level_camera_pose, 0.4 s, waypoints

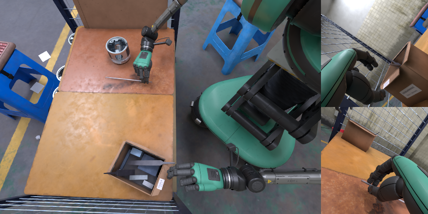R -79 696 422, -1 84 -54, -30 -52 -80, 1, tips 14 38 124, 23 54 125, 7 55 126, -10 43 56, -22 42 50. L 49 580 -16, -76 61 -21, 65 72 -26, 54, tips 15 -13 124, 24 -81 126, 7 -81 125, -10 -40 66, -21 -39 59. Camera 1092, -1 93 37, 100 1 0
R480674356499584446470448420001t500500500i500500500m500500500r500500500l500500500 L512645246424561479565572474054t500500500i500500500m500500500r500500500l500500500

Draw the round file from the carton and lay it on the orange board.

R480676355500592460472462412000t501511497i499495498m498495498r500499500 Lm500499500r500500499
